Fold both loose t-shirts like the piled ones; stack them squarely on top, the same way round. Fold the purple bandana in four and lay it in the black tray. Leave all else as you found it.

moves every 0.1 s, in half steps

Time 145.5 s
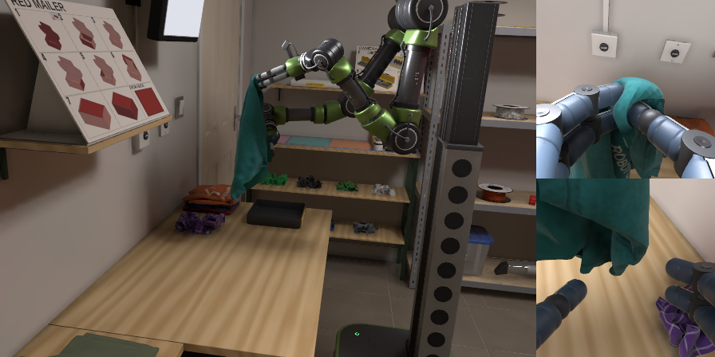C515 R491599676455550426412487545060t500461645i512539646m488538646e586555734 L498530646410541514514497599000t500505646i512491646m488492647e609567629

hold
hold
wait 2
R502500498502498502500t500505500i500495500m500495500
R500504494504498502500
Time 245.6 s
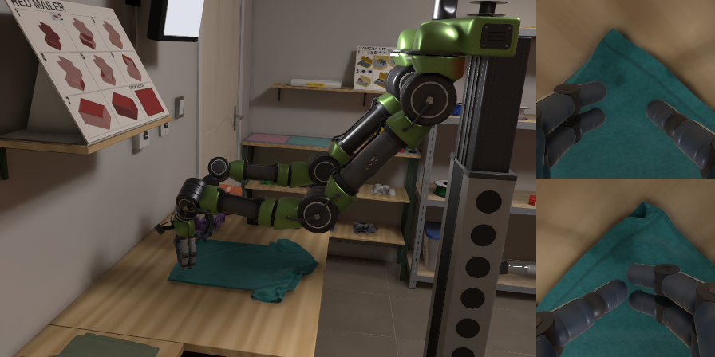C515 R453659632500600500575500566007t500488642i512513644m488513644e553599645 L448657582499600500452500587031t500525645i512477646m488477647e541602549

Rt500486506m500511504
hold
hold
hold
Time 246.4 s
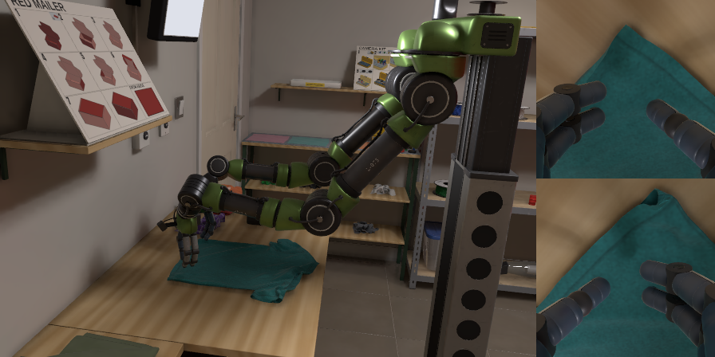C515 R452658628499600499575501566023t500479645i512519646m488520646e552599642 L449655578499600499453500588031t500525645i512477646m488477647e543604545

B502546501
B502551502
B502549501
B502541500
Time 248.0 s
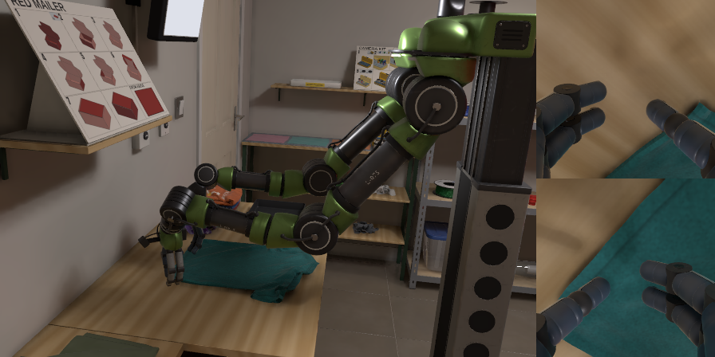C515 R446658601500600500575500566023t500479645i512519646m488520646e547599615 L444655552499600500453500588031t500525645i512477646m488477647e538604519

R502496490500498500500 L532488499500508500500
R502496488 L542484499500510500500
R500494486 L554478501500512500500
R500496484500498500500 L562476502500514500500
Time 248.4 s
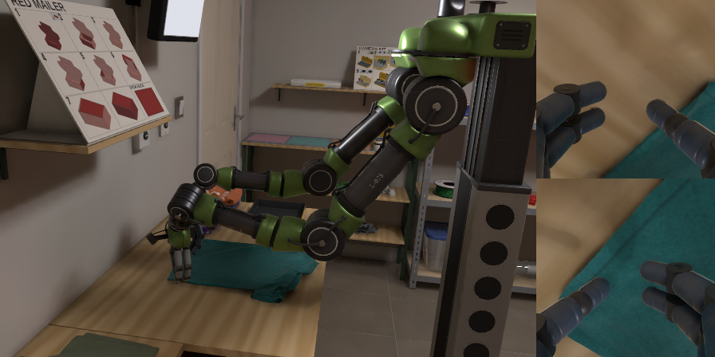C515 R446657599500600500574500567023t500479645i512519646m488520646e546598614 L451653552499600500458499591031t500525645i512477646m488477647e542607518

R500496482500496500500 L570478504500516500500
R500496482 L572480504498516498500
R500496482500496500500 L574486506498516498500
R501498480 L574492508500516498500
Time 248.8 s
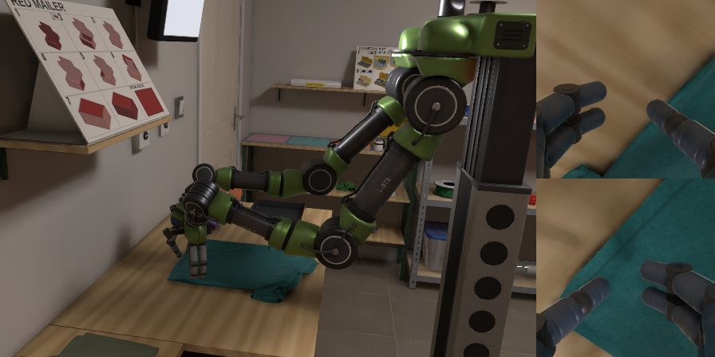C515 R446657596500600500573500568023t500479645i512519646m488520646e546598613 L462650552499600500466500594031t500525645i512477646m488477647e550611517

R501498480498496500500 L576496510500516498500
R501498480 L574498512500516500500
R501498480 L574498516500516500500
R501498480500498500500 L574500518500516500500
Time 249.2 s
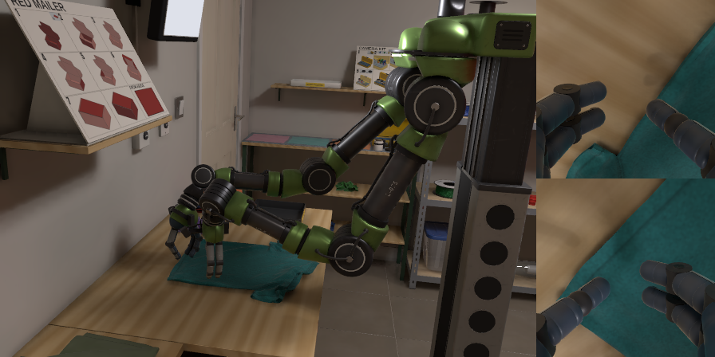C515 R446657593500600499572500569023t500479645i512519646m488520646e545597612 L473650555499600500474500597031t500525645i512477646m488477647e558615516

R501498478 L574500518500516498500
R499498478500496500500 L573498520500516498500
R499498480 L573498520500516498500
R499498480500496500500 L571498522500514500500
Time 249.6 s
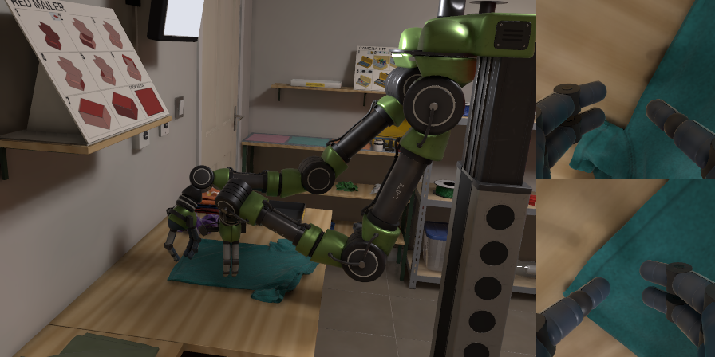C515 R445657590500600500571500571023t500479645i512519646m488520646e544596611 L484650558500600500483500598031t500525645i512477646m488477647e566618515

R501498480 L571500522500514500500
R501498480 L571500524500514500500
R501498480500498502500 L571500524500514500500
R501498480500496502500 L571500524500514500500
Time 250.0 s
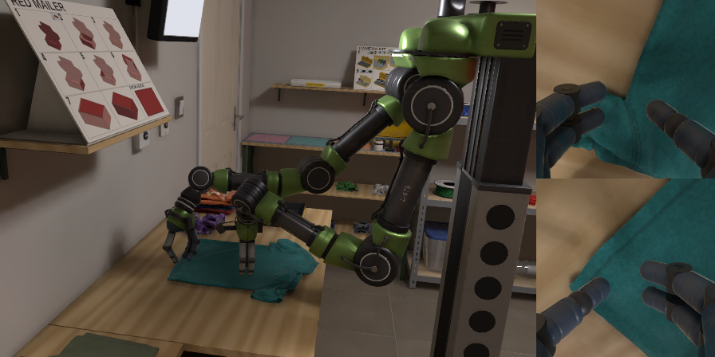C515 R445657586500600500570500571023t500479645i512519646m488520646e543595609 L495650561499600500490500600031t500525645i512477646m488477647e574620514

R501498480 L571498524500512500500
R501498480500496500500 L571498524500512498500
R501498480 L571498524500512498500
R501498480500496500500 L571500524500512498500
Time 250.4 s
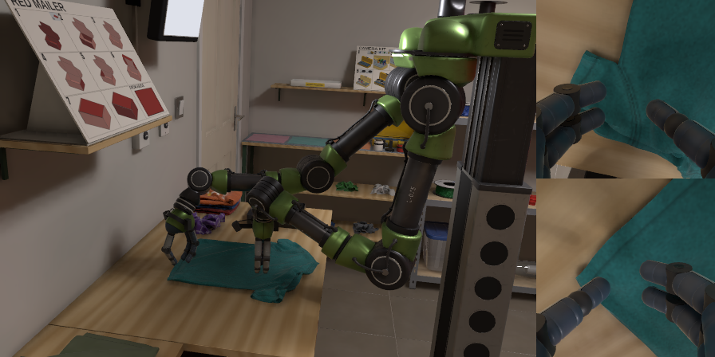C515 R445657583500600500569500573023t500479645i512519646m488520646e542594608 L506650565499600500497500600031t500525645i512477646m488477647e580621513

R500498482 L571504524500512500500
R500502484 L571508524500512500500
R500504484500498500500 L569516522500512500500
R500508484500496500500 L567522522500510500500
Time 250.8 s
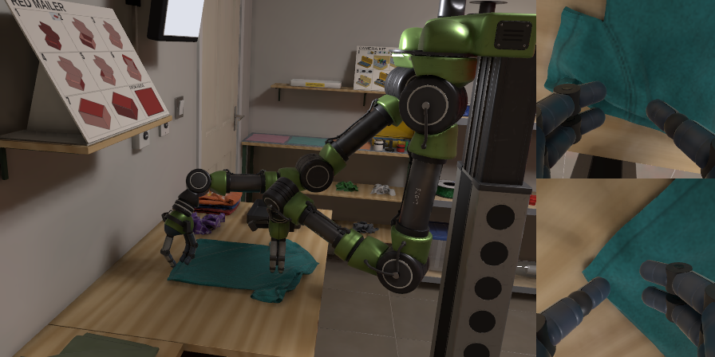C515 R444658581500600500568500574023t500479645i512519646m488520646e542593607 L517652569499600499503501600031t500525645i512477646m488477647e587622510

R500510484 L565528522500510500500
R500512486500496500500 L563532520502508500500
R500512486 L557532520502508500500
R502510488 L552530517
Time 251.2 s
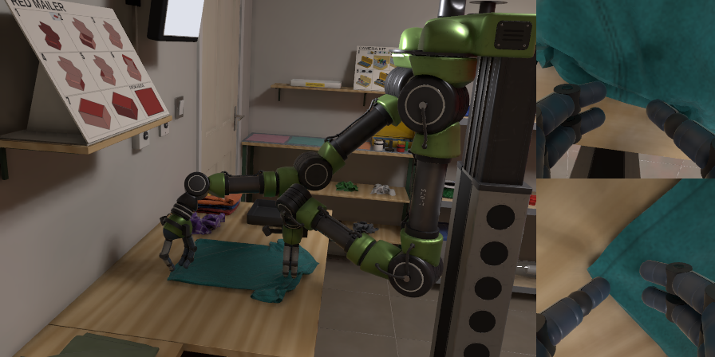C515 R444660578500600500566500575023t500479645i512519646m488520646e540592606 L526657572499600500508500600031t500525645i512477646m488477647e593622506

R502508490500498500500 L542524515500506498500
R502506494 L532518511
L520510507
hold
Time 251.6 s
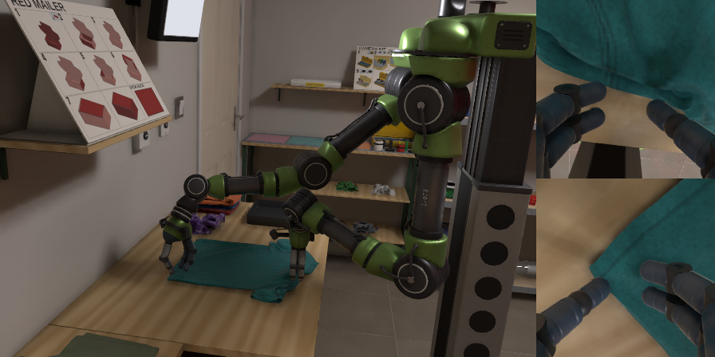C515 R444661577500600500566500575023t500479645i512519646m488520646e540591605 L531659574500600500510500599031t500525645i512477646m488477647e596622504

hold
R502498500
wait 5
R504496500
hold
hold
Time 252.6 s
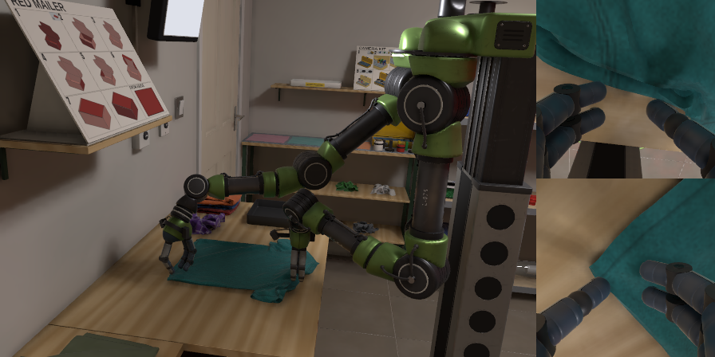C515 R444661577500600500566500575023t500479645i512519646m488520646e540591605 L531660574500600500510500599031t500525645i512477646m488477647e596622504

hold
R502504500 L500506500
R502510500 L500514502500500502500
R502516500500500502500 L498520502
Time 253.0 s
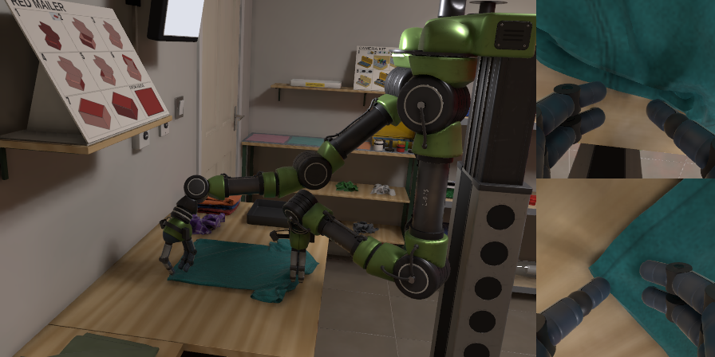C515 R444662577500600500566500576023t500479645i512519646m488520646e540591605 L531661574500600500510500599031t500525645i512477646m488477647e596622504

R502516498 L498522502
R502518498 L496522500
R502516498 L498520500
L498516500
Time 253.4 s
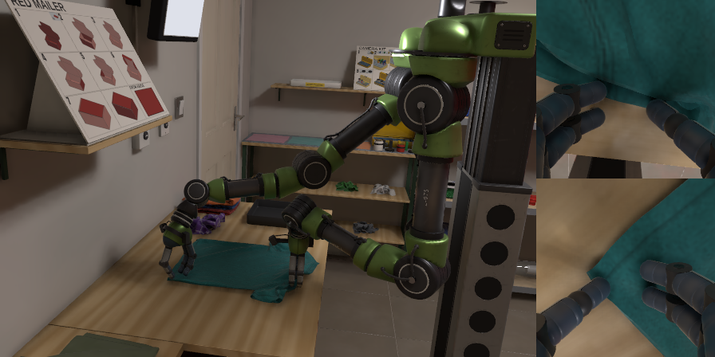C515 R444665577500600500566500576023t500479645i512519646m488520646e539590605 L530664574500600500510500599031t500525645i512477646m488477647e596622504

hold
hold
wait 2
R502500502
R502502502 L502500500
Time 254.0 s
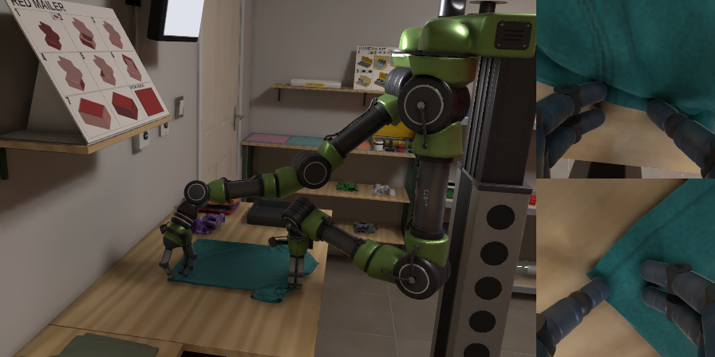C515 R444665577500600500566500576023t500479645i512519646m488520646e539590605 L530665574499600500510500599031t500525645i512477646m488477647e596622504

R502502500 L502502500
R502504500
R502504500 L502504500
R502504500 L502504500
